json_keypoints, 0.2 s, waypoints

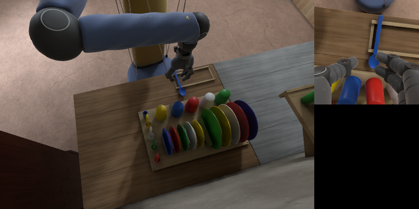R 550 -36 125, 1 -3 -100, 2 100 -3, 35, tips 0 -30 177, 15 28 179, -15 28 178. Base. Camera 984 -314 927, -37 14 -92, 33 94 1
{"arm": {"points": [548.7, -32.1, 245.2, 549.1, -63.5, 126.1, 549.9, -8.3, 124.4], "thumb": [0.0, -29.6, 176.9], "index": [15.2, 28.1, 178.6], "middle": [-15.2, 28.1, 177.9]}, "base": [0.0, 0.0, 0.000]}

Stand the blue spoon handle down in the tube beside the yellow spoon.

{"arm": {"points": [537.9, 4.4, 215.8, 527.4, -32.9, 99.0, 530.7, 21.6, 94.2], "index": [15.2, 28.5, 178.5], "middle": [-15.2, 27.8, 178.2]}}
